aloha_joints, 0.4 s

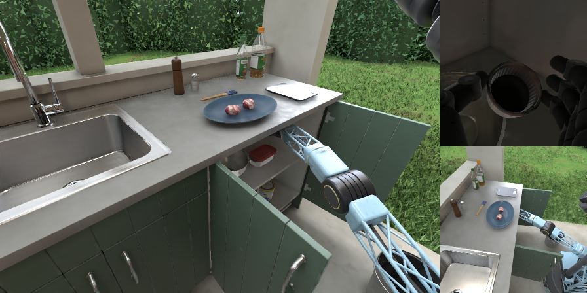R joints -67 69 -15 28 90 64 -6, 329 1064 187, -55 79 -27, 80 59 10, 87, tips 0 -49 175, 30 61 178, 0 61 178, -30 53 178. Torso joints 23. Camera -371 329 764, 55 63 -55, 76 -65 1
[-1.169, 1.207, -0.257, 0.497, 1.563, 1.115, -0.107, 0.57, 0.000, -0.049, 0.175, 0.030, 0.061, 0.178, 0.000, 0.061, 0.178, -0.030, 0.053, 0.178, 0.023]

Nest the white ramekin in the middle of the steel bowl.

[-1.179, 1.196, -0.242, 0.521, 1.477, 1.349, -0.223, 0.47, 0.000, -0.038, 0.174, 0.030, 0.061, 0.178, 0.000, 0.061, 0.178, -0.030, 0.039, 0.177, 0.023]
